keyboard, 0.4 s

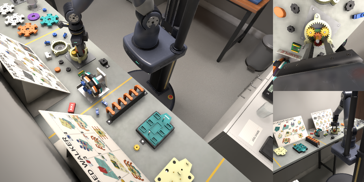R -250 732 717, 0 100 0, 1 0 100, 37. Base. Camera 1669, 5 84 54, 100 -6 0

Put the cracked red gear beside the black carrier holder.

> f4 x37
